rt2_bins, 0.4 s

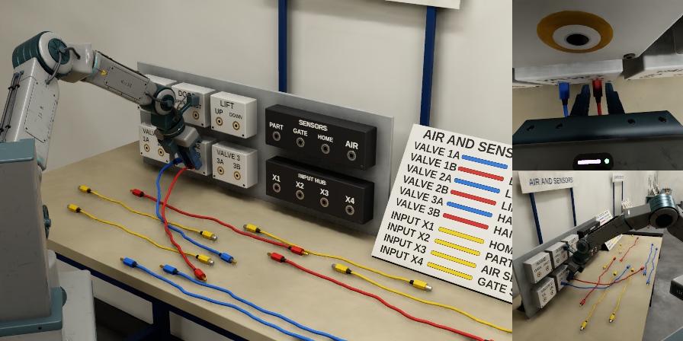R 625 -404 78, 30 -39 -87, -79 -62 0, 25. Base. Camera -1398 -141 847, 91 -19 -36, -21 -98 -1

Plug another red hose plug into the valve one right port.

0 120 138 140 128 128 129 198 128 128 128
